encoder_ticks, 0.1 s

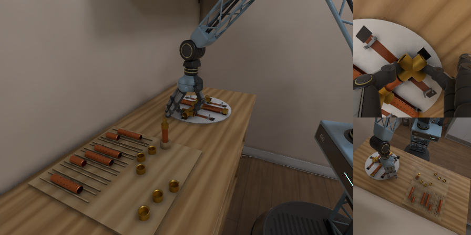R joints 13 31 -6 105 6 43 -52, 683 -188 31, 3 2 -100, 87 50 3, 43, tips 0 -35 176, 30 105 172, 0 32 178, -30 96 176. Torso joints 327. Base. Camera 498 631 437, 25 -85 -47, -96 -29 1
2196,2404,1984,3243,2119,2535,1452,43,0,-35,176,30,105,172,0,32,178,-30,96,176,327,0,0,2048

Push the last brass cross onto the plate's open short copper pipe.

2197,2404,1984,3244,2119,2534,1452,44,0,-36,176,30,106,172,0,32,177,-30,96,176,327,0,0,2048
